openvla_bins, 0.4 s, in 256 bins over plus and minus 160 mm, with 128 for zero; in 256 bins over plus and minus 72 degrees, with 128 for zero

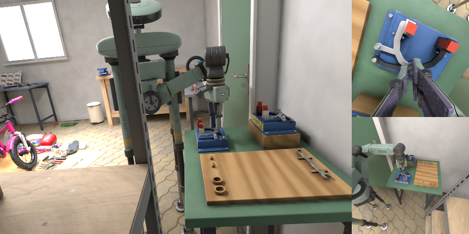R 156 25 794, 9 95 31, -36 -26 90, 6. Base. Camera 1177, -9 -95 -31

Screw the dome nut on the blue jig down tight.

128 128 128 132 173 143 1 128 128 128
